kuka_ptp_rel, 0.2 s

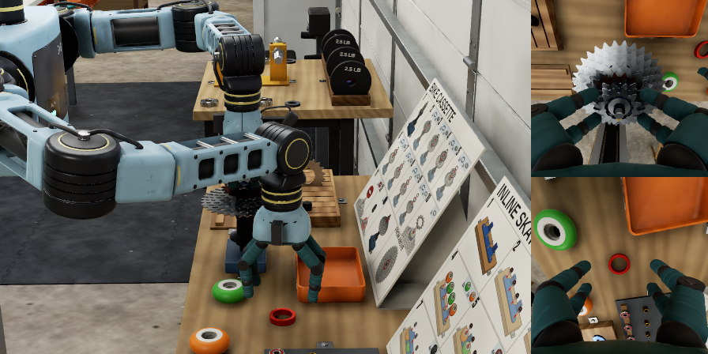R joints 78 53 -86 93 -97 85 -129, 506 -260 58, 0 0 -100, 99 -17 0, 77, tips 18 -45 130, 19 48 131, -19 48 131, -19 -49 132. L joints 93 6 -90 83 -87 91 -13, 443 -53 147, 0 0 -100, 0 -100 0, 46, tips 19 31 115, 19 -31 115, -19 -31 115, -19 31 115. Torso joints 708. Base. Camera 502 -1459 682, -1 94 -35, 100 1 -2

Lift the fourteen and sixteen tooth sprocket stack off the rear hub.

R: PTP_REL {A1 -0.01, A2 -0.03, A3 -0.01, A4 -0.05, A5 0.00, A6 -0.01, A7 -0.02}
R: GRIP(61.2)
R: SET_thumb({thumb_x 0.0, thumb_y 2.1, thumb_z -3.7})
R: SET_index({index_x 0.0, index_y -5.9, index_z -10.1})
R: SET_middle({middle_x 0.0, middle_y -5.9, middle_z -10.1})
R: SET_ring({ring_x 0.0, ring_y 5.5, ring_z -9.0})
L: PTP_REL {A1 0.73, A2 -0.08, A3 0.62, A4 -0.34, A5 0.64, A6 0.79, A7 -0.19}
L: GRIP(30.9)
